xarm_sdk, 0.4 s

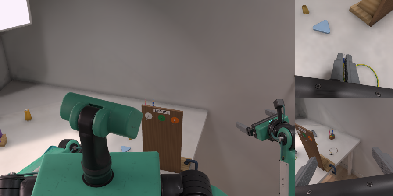R 416 -498 1165, 89 33 -33, 39 -91 15, 110. L 654 48 774, 31 -73 -61, -93 -38 -2, 5. Base. Camera -699 -132 2008, 83 0 -56, -1 -100 -2
right.set_servo_cartesian([416.2, -497.6, 1165.3, 154.8, -68.9, 47.0])
right.set_gripper_position(850)
left.set_servo_cartesian([654.3, 47.6, 774.2, -177.9, -52.5, -69.4])
left.set_gripper_position(39)
base.move(0.0, 0.0, 0.0)

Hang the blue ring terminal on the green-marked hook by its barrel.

right.set_servo_cartesian([416.3, -497.7, 1165.2, 154.6, -68.9, 47.2])
left.set_servo_cartesian([624.9, 1.2, 835.5, -159.3, -64.0, -89.9])
left.set_gripper_position(0)
base.move(-0.1, -0.2, 0.0)
